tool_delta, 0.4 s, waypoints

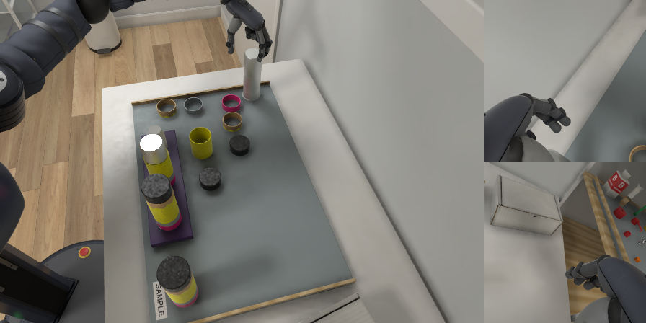R -158 519 -69, 0 100 0, 98 0 -22, 96, tips 15 -12 123, 21 106 124, 4 106 125, -13 107 122, -28 104 102. L 22 560 745, -6 98 -19, -95 0 30, 69, tips 15 -5 125, 24 -88 126, 7 -88 125, -10 -40 66, -21 -39 59. Base. Camera 772, 2 83 56, 100 -2 0

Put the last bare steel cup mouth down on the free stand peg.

R499500500 L452490492502498490500t500499500i500500500m500501500r500500500l500500499 B500500500
